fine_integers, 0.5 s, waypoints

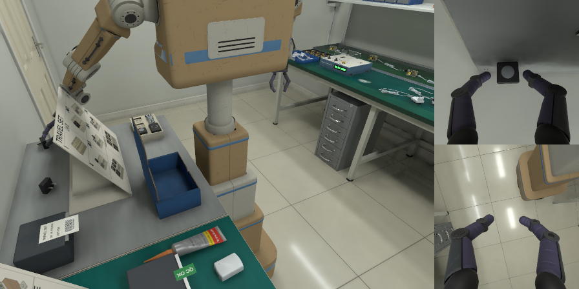R 295 -522 892, -33 12 -94, 25 97 4, 46, tips 0 -31 146, 0 31 146. L 320 670 881, -21 74 -64, -96 -27 0, 58, tips 0 38 146, 0 -37 147. Base. Camera -838 402 1480, 75 -35 -56, -43 -90 -1
29534,-52234,89199,-3462,-27700,-1157,4563,0,-3137,14640,0,3086,14634,32032,66952,88107,-19633,14807,9158,5796,0,3772,14604,0,-3683,14665,0,0,0

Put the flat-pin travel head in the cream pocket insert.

29519,-52217,89212,-3459,-27700,-1172,4528,0,-3135,14645,0,3110,14634,32069,66904,88108,-19641,14808,9145,4658,0,3106,14608,0,-3052,14668,19,16,-3
